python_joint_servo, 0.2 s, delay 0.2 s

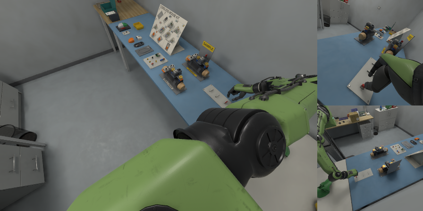R joints -57 77 41 60 74, 167 -674 87, -2 12 -99, 99 16 0, 9, tips 15 30 124, 15 64 125, 6 43 75, -10 40 67. Torso joints 768. Base. Camera 105 -36 704, 40 -26 -88, -54 -84 0
arm.servo_j([-0.988, 1.347, 0.716, 1.052, 1.283])
arm.gripper.move(0.009)
arm.move_thumb(0.015, 0.030, 0.124)
arm.move_index(0.015, 0.064, 0.125)
arm.move_middle(0.006, 0.043, 0.075)
arm.move_ring(-0.010, 0.040, 0.067)
torso.move(0.768)
base.move(0.000, 0.000, 0.000)

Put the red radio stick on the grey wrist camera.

arm.servo_j([-0.949, 1.280, 0.812, 0.808, 1.278])
arm.move_thumb(0.015, 0.029, 0.124)
arm.move_index(0.016, 0.065, 0.125)
arm.move_middle(0.006, 0.044, 0.074)
arm.move_ring(-0.010, 0.040, 0.066)
torso.move(0.770)
